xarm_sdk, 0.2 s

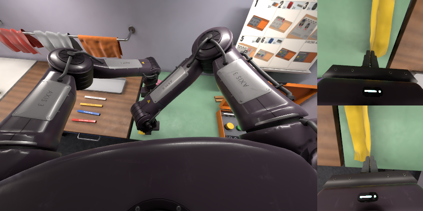R 307 32 81, 20 2 -98, -11 -99 -5, 2. L 486 12 80, -10 6 -99, 11 99 5, 2. Base. Head -6 62. Camera 121 -6 707, 47 -5 -88, -10 -99 0
right.set_servo_cartesian([307.5, 31.6, 81.1, -177.3, -11.3, -6.6])
right.set_gripper_position(15)
left.set_servo_cartesian([486.0, 11.8, 79.6, 177.3, -6.3, 174.1])
left.set_gripper_position(14)
base.move(0.0, 0.0, 0.0)
head.move(-5.8, 61.8)

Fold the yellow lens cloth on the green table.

right.set_servo_cartesian([305.7, 14.0, 66.6, -176.6, -11.2, -6.8])
right.set_gripper_position(12)
left.set_servo_cartesian([484.5, -5.3, 65.9, 176.6, -5.8, 174.2])
base.move(0.0, -0.1, 0.0)
